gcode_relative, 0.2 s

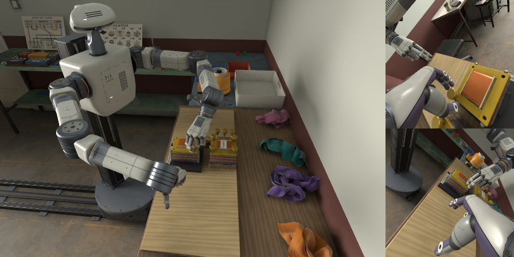R 628 -298 142, 0 1 -100, -41 91 1, 96, tips 15 -10 123, 24 103 125, 6 105 125, -10 40 66, -21 39 60. L 583 -44 133, 2 -1 -100, 11 99 -1, 36, tips 16 -21 124, 24 -72 125, 7 -72 125, -10 -41 63, -21 -39 58. Base. Camera 963 -698 807, -41 68 -61, 86 50 -2

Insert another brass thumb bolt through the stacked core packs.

T2 G91 G1 X0.0 Y-0.1 Z16.3 A0.0 B0.0 C0.0 S35.9
T2 M100 (ring) 0.0 0.2 1.0
